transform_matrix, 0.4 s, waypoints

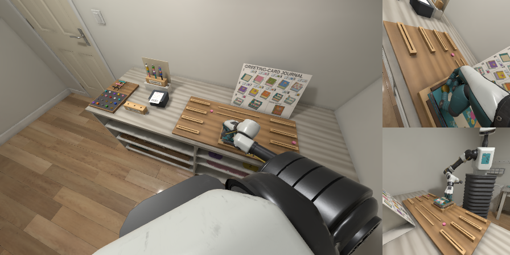R 334 -396 82, 0 1 -100, 98 -19 0, 9, tips 18 30 106, 18 64 108, 6 44 67, -10 42 59, -22 41 54. Base. Head -25 55. Camera 55 -36 733, 52 -24 -82, -42 -91 0
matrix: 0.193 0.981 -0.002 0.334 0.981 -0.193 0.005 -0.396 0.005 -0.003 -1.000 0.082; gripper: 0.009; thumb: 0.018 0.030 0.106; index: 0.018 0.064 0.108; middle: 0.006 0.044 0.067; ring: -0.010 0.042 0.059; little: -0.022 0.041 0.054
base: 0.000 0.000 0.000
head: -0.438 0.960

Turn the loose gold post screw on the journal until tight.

matrix: 0.903 0.430 0.002 0.332 0.430 -0.903 -0.003 -0.395 0.001 0.004 -1.000 0.081; gripper: 0.000; thumb: 0.018 0.041 0.101; index: 0.020 0.050 0.101; middle: 0.006 0.044 0.065; ring: -0.010 0.042 0.058; little: -0.022 0.042 0.052
